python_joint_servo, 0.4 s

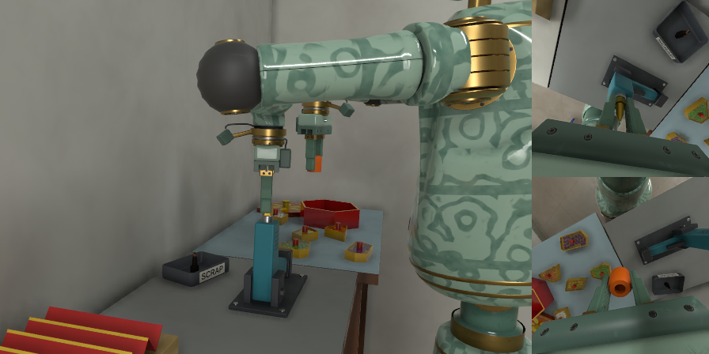R joints 97 33 -87 116 128 -113 120, 406 -107 1024, 0 0 -100, 0 100 0, 32. L joints 90 38 -91 117 117 -107 -42, 409 137 962, 0 0 -100, 42 -91 0, 17. Torso joints 339. Base. Camera 16 918 1140, 45 -88 -14, -89 -46 3
right.servo_j([1.690, 0.579, -1.525, 2.020, 2.242, -1.974, 2.089])
right.gripper.move(0.032)
left.servo_j([1.562, 0.671, -1.582, 2.039, 2.035, -1.864, -0.742])
left.gripper.move(0.017)
torso.move(0.339)
base.move(0.000, 0.000, 0.000)

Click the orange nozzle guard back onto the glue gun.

right.servo_j([1.693, 0.578, -1.525, 2.022, 2.244, -1.974, 2.092])
right.gripper.move(0.023)
left.servo_j([1.449, 0.662, -1.451, 2.043, 2.050, -1.999, -1.564])
left.gripper.move(0.000)
